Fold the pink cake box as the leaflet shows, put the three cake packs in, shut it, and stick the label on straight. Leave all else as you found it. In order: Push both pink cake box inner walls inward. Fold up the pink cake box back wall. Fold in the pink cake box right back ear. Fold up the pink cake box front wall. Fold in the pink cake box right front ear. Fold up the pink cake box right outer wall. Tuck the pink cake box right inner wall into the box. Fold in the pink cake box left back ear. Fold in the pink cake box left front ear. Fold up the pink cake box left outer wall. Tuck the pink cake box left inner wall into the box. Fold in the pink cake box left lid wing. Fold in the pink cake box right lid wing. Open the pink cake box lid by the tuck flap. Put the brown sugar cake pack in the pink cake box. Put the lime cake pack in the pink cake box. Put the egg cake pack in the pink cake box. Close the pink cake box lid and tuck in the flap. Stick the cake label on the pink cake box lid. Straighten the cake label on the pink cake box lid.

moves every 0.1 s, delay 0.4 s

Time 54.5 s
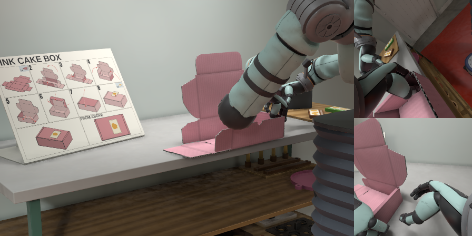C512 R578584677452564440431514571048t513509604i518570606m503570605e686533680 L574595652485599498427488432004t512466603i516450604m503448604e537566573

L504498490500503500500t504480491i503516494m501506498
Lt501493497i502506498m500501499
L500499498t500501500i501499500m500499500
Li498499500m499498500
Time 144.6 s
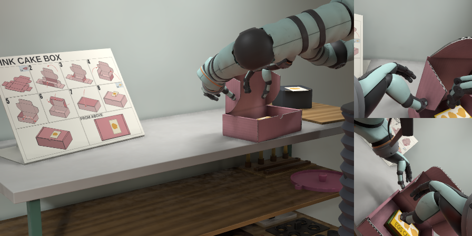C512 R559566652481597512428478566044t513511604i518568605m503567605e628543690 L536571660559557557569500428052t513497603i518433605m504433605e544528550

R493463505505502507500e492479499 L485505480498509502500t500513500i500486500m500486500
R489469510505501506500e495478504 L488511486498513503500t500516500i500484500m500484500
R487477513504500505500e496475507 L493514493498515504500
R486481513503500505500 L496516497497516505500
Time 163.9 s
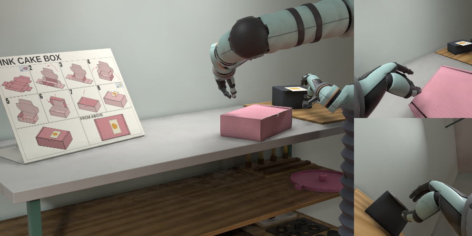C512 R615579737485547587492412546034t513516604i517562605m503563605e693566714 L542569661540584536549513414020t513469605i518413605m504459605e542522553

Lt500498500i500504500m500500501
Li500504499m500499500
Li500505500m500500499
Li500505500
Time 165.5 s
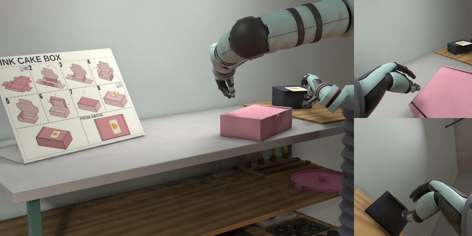C512 R615579737485547587492412546034t513516604i517562605m503563605e693566714 L542569661540584536549513414006t513463605i517432605m503458605e542522553

R498501516 Li500505500
R498501516 Li500505500
R498500513 Li500505500
Li500505500
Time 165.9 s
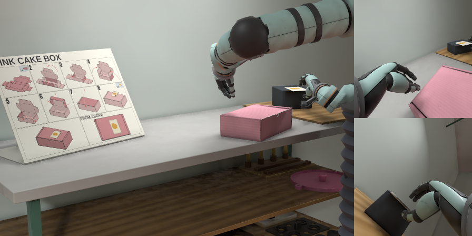C512 R615580741485547587492412546034t513516604i517562605m503563605e693565716 L542569661540584536549513414003t513463605i517438605m503458605e542522553

Li500505500
Rt500502500i500498500m500498500 Li500505500
Rt500505500i500495500m500495500 Li501505500
Rt500505500m500495500 Li501505500
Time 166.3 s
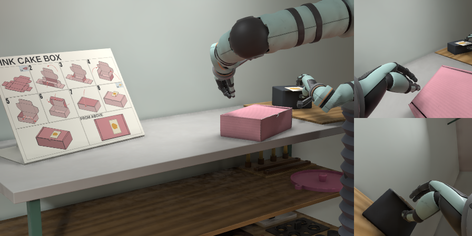C512 R613581748485547587493412546034t513516604i517562605m503563605e692563718 L542569661540584536549513414000t513463605i517444605m503458605e542522553

Rt500505500i500495500m500495500 Li500505500m500501500
Rt500504500i500495500m500495500 Li500505500
Rt500504500i500495500m500495500 Li500506500
Rt500504500i500495500m500495500 Lt500493497i500505498m500502499
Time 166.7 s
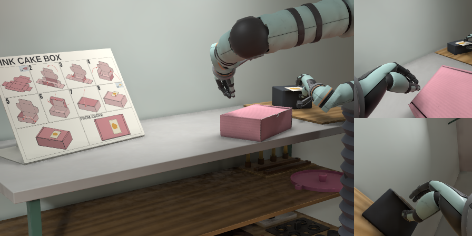C512 R613580748485547587493412546031t513518604i517561605m503561605e692562718 L542569661540584536549513414000t513463605i517450605m503458605e542522553

Rt500504500i500495500m500495500 Lt500497498i499502498
Rt500504500i500495500m500495500 Lt500497499i499501499
Rt500504500i500495500m500495500 Lt500496499i499502499
Rt500504500i500495500m500495500 Li500503499
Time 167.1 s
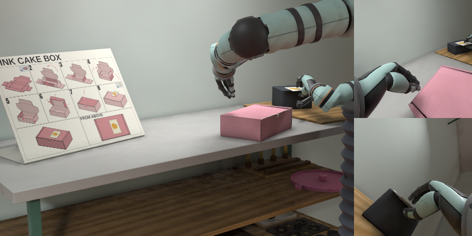C512 R613581748485547587493412546020t513523604i517555605m504556605e692562718 L542569661540584536549513414000t513464605i518454606m503458605e542522553

Rt500504500i500495500m500494500
Rt500504500i500494500m500494500
Rt500505500m500499500
Rt500505500i500499499m500500499
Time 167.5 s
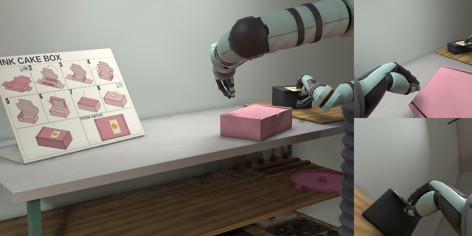C512 R613581748485547587493412546009t513528604i517549605m504549606e692562718 L542569661540584536549513414000t513463605i517454605m503458605e542522553

Rt500503499i500496499m500496498
Rt500506497i500493497m500494497
Rt500507497i499491497
hold
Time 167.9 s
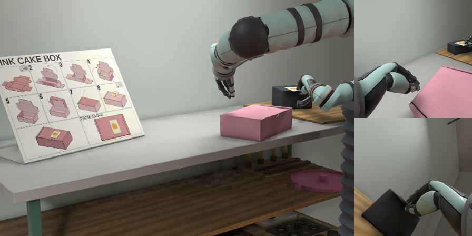C512 R613580748485547587493412546002t513531605i518545606m503545607e692562718 L542569661540584536549513414000t513463605i518455605m503458605e542522553

Ri499493497
Rt501506498
Rm501495498
hold
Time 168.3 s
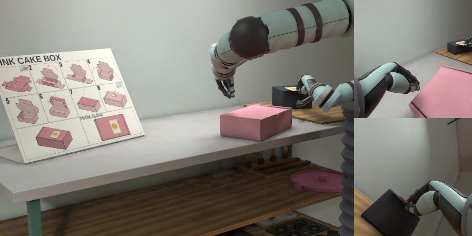C512 R613580748485547587493412546000t513532604i518544606m503545606e692562718 L542569661540584536549513414000t513463605i518455605m503458605e542522553

hold
R501500500
hold
hold
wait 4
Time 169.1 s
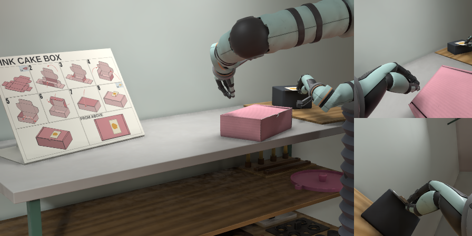C512 R613580748485547587493411546000t513533604i518544606m504545606e692562718 L542569661540584536549513414000t513463605i518455605m503458605e542522553

hold
R501495499
R501489498
R502485497e499496505
R502483494e499496505
R501481493e499497502
R500480493e498498501
R499481491e497499501 L502499500
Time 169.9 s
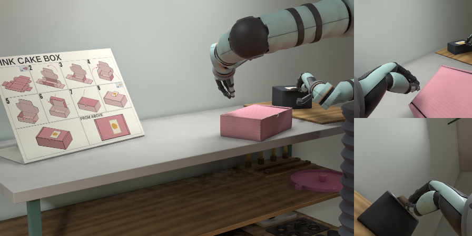C512 R613578748485547587493412546000t513533604i518542605m504543605e692562719 L542570661540584536549513414000t513463605i518455605m503458605e542522553

R497482487500498500500
R493486483501495500500 L502499501
R490491479501493500500 L503499501500501501500
R487494472500490500500 L504500502
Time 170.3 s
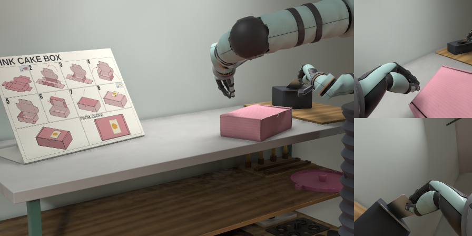C512 R613570745485547587493412547000t513533604i518542605m504542605e692561720 L542569661540584536549513414000t513463605i518455605m503458605e542522553

R483495465500488500500m500498499e486499500 L504500503500501501500
R480496461500486500500e481497501 L505500503500502501500
R477497459500484500500e480497500 L505500504499502501500
R476498458500483500500e479498499 L505501504499502502500
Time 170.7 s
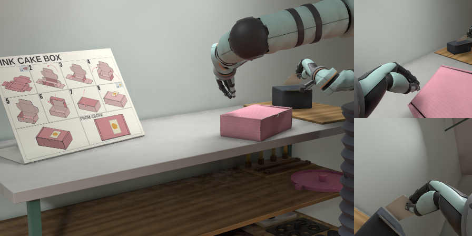C512 R609565736478547585488412545000t513533604i518542605m504542605e690561720 L543570661540585536548514414000t513463605i518455605m503458605e542522553

R476499457500483501500e477497498 L505501503
R477500457500483501500e475496498 L506500503500502501500
R476500457499483500500e474495497 L506500504500502502500
R476501457499483500500e473495494 L505500504499502502500
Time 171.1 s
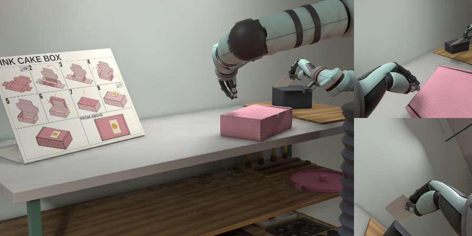C512 R598564719459547578478412541000t513533604i518542605m504542605e683560720 L544570663539586534546514412000t513463605i518455605m503458605e541523555

R477501459500485500500e473494493 L504499503
R480502465500488500500 L504500503500501501500
R483503471500490500500 L504500502500501501500
R485504473499492500500 L503499501
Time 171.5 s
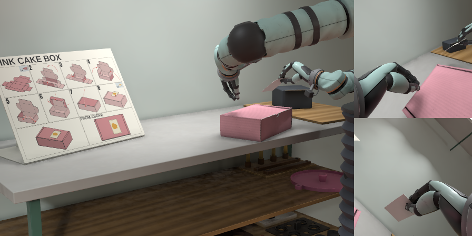C512 R586564699441547566469412535000t513533604i518542605m504542605e672559718 L546572664538587532543514411000t513463605i518455605m503458605e541525556

R485505474499494500500e481501486 L503498501500501500500
R486509476e482502483
R488511478e485505480
R492510484
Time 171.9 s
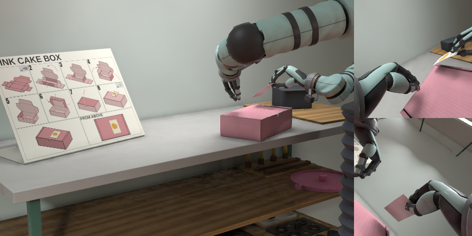C512 R577566684430546555464411529000t513533604i518542605m504542605e661558714 L547572665538587531541514410000t513463605i518455605m503458605e541525558

R497509492 L502499500
R501510497
R503511499
R504510498
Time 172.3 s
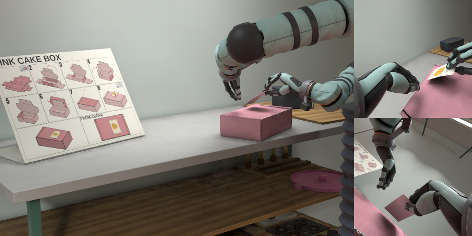C512 R570570673429546552463411528000t513533604i518542605m504542605e654560706 L547572666538587531541514410000t513463605i518455605m503458605e541525558

R505509497
R504505498
hold
Rt500507498i500495499m500499500
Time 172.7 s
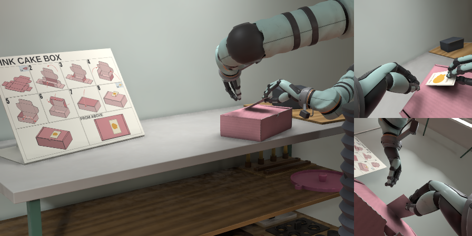C512 R570576672428547552463412528000t513533604i518542605m504542605e653562702 L547572666538587531541514410000t513463605i518455605m503458605e541525558

hold
hold
hold
hold
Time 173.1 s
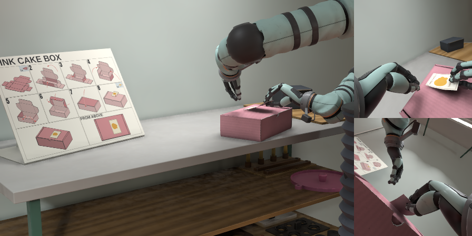C512 R571578671428547552463412528000t513533604i518542605m504542605e654564701 L547572666538587531541514410000t513463605i518455605m503458605e541525558

hold
hold
hold
hold
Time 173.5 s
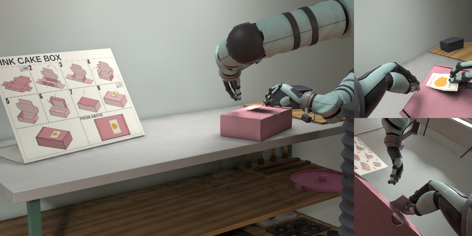C512 R571578671428547552463412528000t513533604i518541605m504543606e654564701 L547572666538587531541514410000t513463605i518455605m503458605e541525558

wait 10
Rt501507497i499496498
hold
hold
hold
Rt502509497i500499499
hold
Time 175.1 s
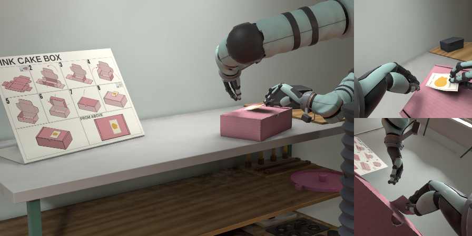C512 R571578671428547552463412528000t513532604i518541605m504543606e654564701 L547572666538587531541514410000t513463605i518455605m503458605e541525558

hold
hold
hold
hold
hold
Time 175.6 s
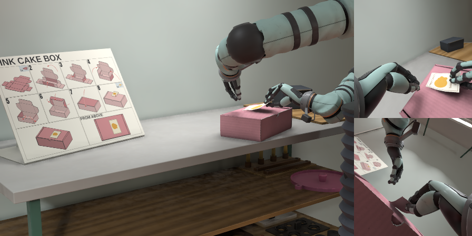C512 R571578671428547552463412528000t513532604i518540605m504543606e654564701 L547572666538587531541514410000t513463605i518455605m503458605e541525558

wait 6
Ri500500499m500497498
hold
hold
hold
hold
hold
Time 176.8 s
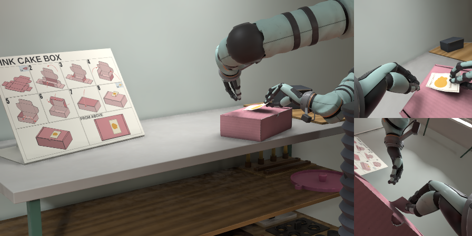C512 R571578671428547552463412528000t513532604i518540605m504543606e654564701 L547572666538587531541514410000t513463605i518455605m503458605e541525558

hold
hold
hold
hold
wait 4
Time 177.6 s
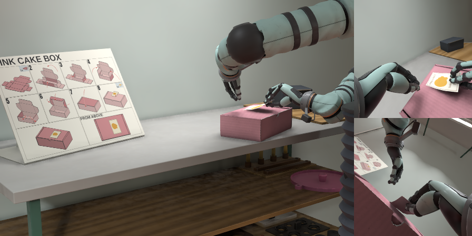C512 R571578671428547552463412528000t513532604i518540605m503543605e654564701 L547572666538587531541514410000t513463605i518455605m503458605e541525558

hold
hold
hold
Rm500499499
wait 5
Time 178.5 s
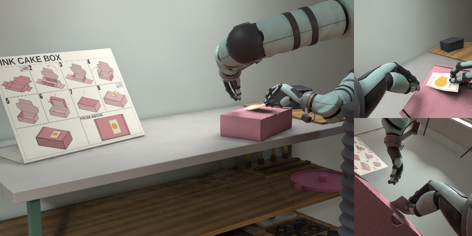C512 R571578671428547552463412528000t513532604i518540605m503543605e654564701 L547572666538587531541514410000t513463605i518455605m503458605e541525558

hold
hold
hold
hold
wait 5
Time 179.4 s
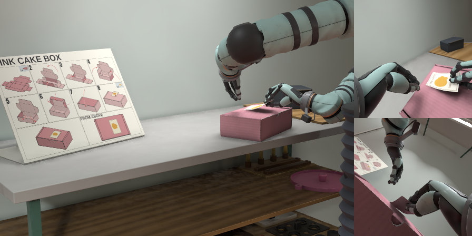C512 R571578671428547552463412528000t513532604i518541605m503543605e654564701 L547572666538587531541514410000t513463605i518455605m503458605e541525558

hold
hold
hold
hold
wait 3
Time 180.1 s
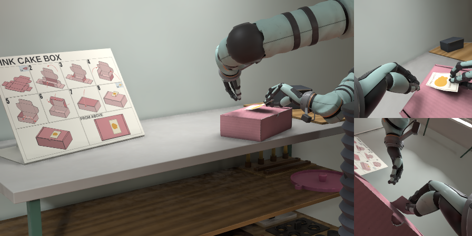C512 R571578671428547552463412528000t513532604i518541605m503543605e654564701 L547572666538587531541514410000t513463605i518455605m503458605e541525558

hold
hold
hold
hold
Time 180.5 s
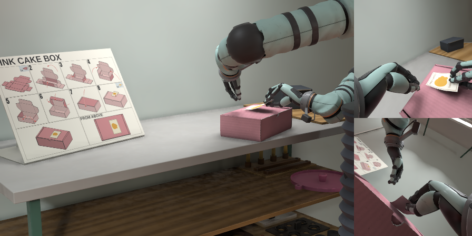C512 R571578671428547552463412528000t513533604i518541605m503543605e654564701 L547572666538587531541514410000t513463605i518455605m503458605e541525558

Ri499497499m500498500
hold
hold
hold
hold
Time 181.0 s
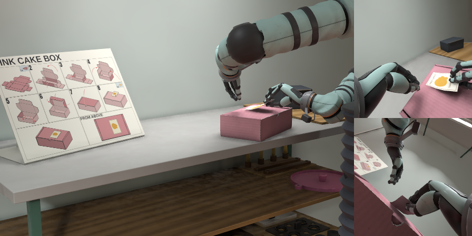C512 R571578671428547552463412528000t513533604i518541605m503543605e654564701 L547572666538587531541514410000t513463605i518455605m503458605e541525558

hold
hold
hold
hold
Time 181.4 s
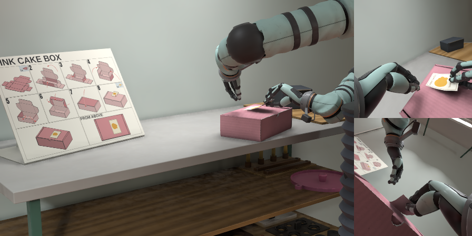C512 R571578671428547552463412528000t513533604i517542605m503543606e654564701 L547572666538587531541514410000t513463605i518455605m503458605e541525558

hold
hold
hold
hold
hold
hold
hold
hold
hold
hold
hold
hold
hold
hold
hold
hold
hold
hold
hold
hold
hold
hold
hold
hold
hold
hold
hold
Rt500508498i500497499
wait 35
Rt501510496i499495498m501497498 L517504517498503504500
R501499501t502518492i499489495m501494497 L532510532497506507500
Rt504524487i499484492m501491495 L532512533497506507500
L525511526498504506500
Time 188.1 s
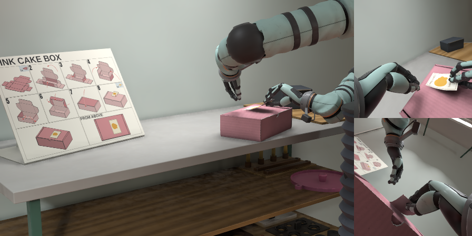C512 R571578671428547552463412528000t513533604i518542605m503543606e654564701 L547572666538587531541514410000t513463605i518455605m503458605e541525558

Rt503524487i498483491m500491495 L515512513499502503500
L506513503500501501500
R500498499t503523488 L502513499
L501513499
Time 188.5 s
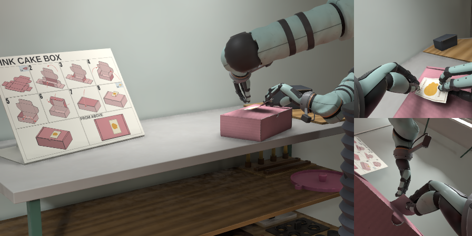C512 R571578671428547552463412528000t513535604i518542605m504543606e655564701 L557577676533591525533514407000t513463605i518455605m503458605e541532570

R501499500 L501513499t500496498
Lt501492497i499505498m500500502
R499497501 Lt502482492i499512495m500503500
R498494502t502518492i498487494m500493497 Lt503474486i498517492m501506499
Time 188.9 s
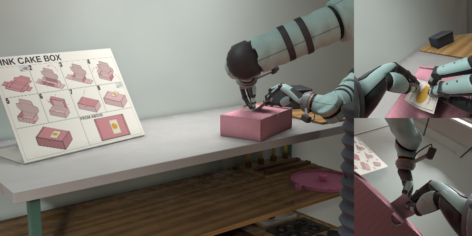C512 R571578671428547552463412528000t513535603i518542605m505543605e654564701 L561582680531592524531514406000t513463605i518455605m503460603e542536574

R498495501t501506498i499496498m500498499 L500511497
R500496500t500499500i500501500m500501500
Rt500499500i500501500 Lm499503501
R500497499t500498500i500502500m500502500
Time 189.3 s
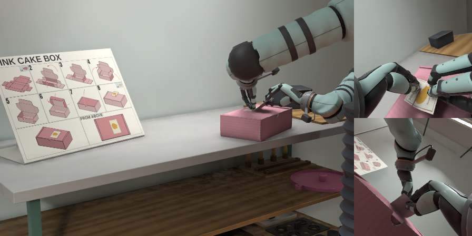C512 R571578671428547552463412528000t513535603i518542605m505543605e654564701 L561582680531592525531515406000t513462604i518455605m504461602e542537575

R501496499t500498500i500502500m500503500 Lt502480489
Rt499495500i500507500m500508500
R501497499t499491500i500510500m500510500 Lt504486492i497510494
R502497498t498490500m499508500
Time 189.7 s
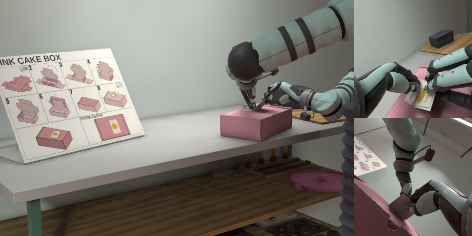C512 R571577672428547552463412528000t514533604i518543605m505544606e654563702 L561583680531592525531515406000t514457602i521455605m505463600e542537575

R503498497t498491500 Lt503493496i498506497m500497504
R505498496 Lt501501500i499501501m499495506
R506498496 Lt500508503i500496503m499492507
R507498495t499501499e500500501 Lt501503501i500499501m499493507
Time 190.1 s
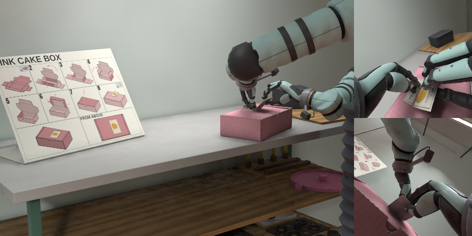C512 R571576672428547552463412528006t514529604i518547605m505548606e654563702 L561583680531592524531515406000t512451600i519461603m504467598e542537575

R510498493t499503499 Lt502493496i499506497m499496505
R512497492t499504499 Lt504484491i498513493m500499503
R514497490t499505499 Li497511493
R516497489t499506499 Li498510494
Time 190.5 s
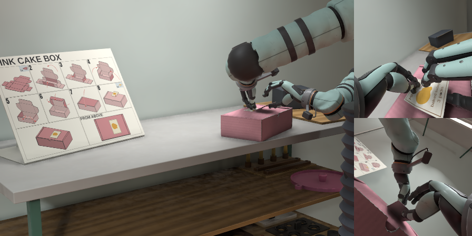C512 R572576671428547552463411528025t513517605i518554605m504554606e655564702 L561583680531592524531514406000t511453601i518460604m504468598e542537575

R510499493t500505500
hold
hold
Rt501501500
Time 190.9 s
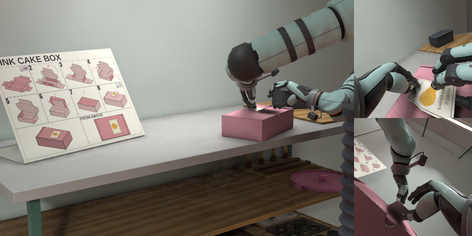C512 R576575667428546552463411528023t512519604i518554605m504554606e656565701 L561583679531592524531514406000t511452600i518462603m504470597e542537574

hold
Lt503489494i500506498m499495505
Lt502496497i501502500m499492505
R499499500 Lt500504502i501497502m498490506
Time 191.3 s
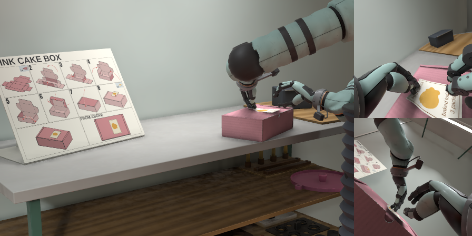C512 R579575666428547552463412528018t512524604i518554605m504554606e657567700 L561583679531592524531514406000t511452600i517463602m504470597e542537575

Lt499508504i500494502m498489507
hold
hold
Lt501498499i500502499m498493505
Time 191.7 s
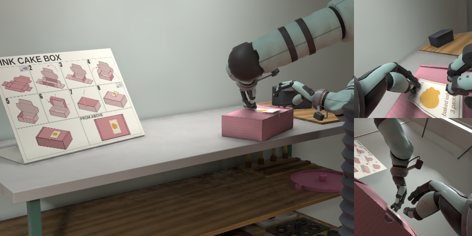C512 R579575666428547552463412528018t513524604i518554605m504554606e657567700 L561583679531592524531514406000t512451600i519463602m505469597e542537575

R503498506t500494500i499506500m500506499 L501504500t502490494i499508496m499496504
R510495514t500491500i499509500m500509499 L502498498t503486491i498511494m499498503
R515493518m500508500e512494519 L504493496i497509495m499498504
R516492519500500500500i500505500e512492520 L507488496t502491494i497506497
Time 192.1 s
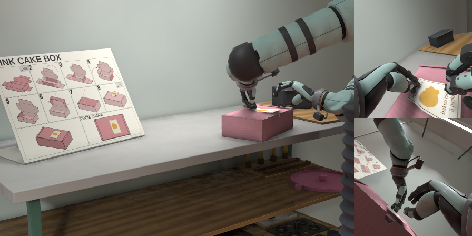C512 R578575665428547552463412528018t513524604i518554605m504554606e657567700 L561583679531592524531514406000t512452601i519460603m504467597e542537574

R514493517499500498500e512492519 L512489492i500508496
R509495515496499497500 L518496488t505492495i501506497m500500501
R504497513495499496500 L516505489
R502498512495499495500 L508513494
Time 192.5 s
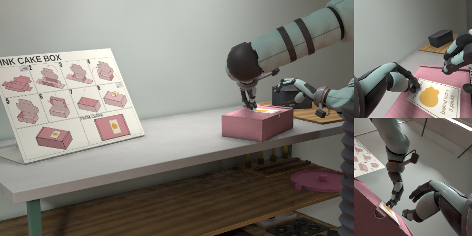C512 R582574671428547552462412528032t513517604i517561605m504562605e661565705 L561582679531592524531514406000t510446597i516463601m504465600e542537574

R501498512494499495500 L503513498t503498500i501502499m500498502
R502498513493498495500 L501507499t502505504i502497500m499495503
R502498513493498495500 L502501499t501513507i502492502m499492506
R501498513494499495500 L502491498i501493501m498492506
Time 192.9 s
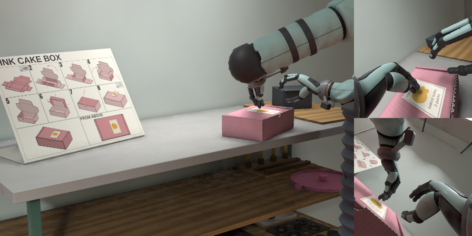C512 R586572678430553548458415532035t513515604i518563605m504563605e666562712 L567581674531592524531514406000t510447597i516465601m504466600e543538570

R501497513494499495500e505486514 L508487495t501503502i500500499m499495504
R502497513494498494500 L517493489t502494496i499507497m500501500
R503497512494498494500 L518503488t503490493i499510496m500502499
R503497512494498495500 L511513493i498508497
